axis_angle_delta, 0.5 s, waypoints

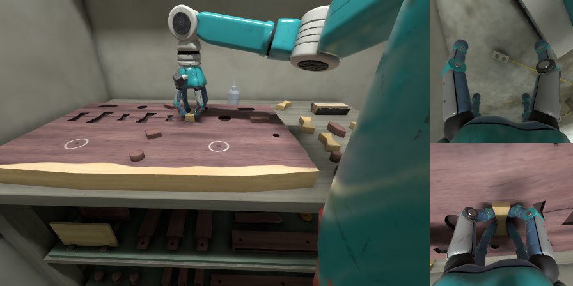R 484 -416 859, 0 1 -100, 96 -29 0, 27, tips 0 -20 122, 20 0 122, 0 20 122, -19 0 122. L 45 375 378, 0 0 -100, 0 -100 0, 126, tips 0 73 123, 73 0 123, 0 -73 123, -73 0 123. Base. Head -52 30. Camera 132 -71 1040, 53 -68 -50, -79 -61 0

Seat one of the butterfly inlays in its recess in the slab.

right position: 0.1 -0.1 -0.8; rotation: -0.89 -0.33 -0.31 0.1; gripper: 1.2; thumb: 0.0 0.6 -0.3; index: -0.9 0.1 -0.4; middle: -0.2 -0.6 -0.2; ring: 0.5 0.1 -0.2
left position: 0.0 0.0 0.0
base: 0.0 0.0 0.0
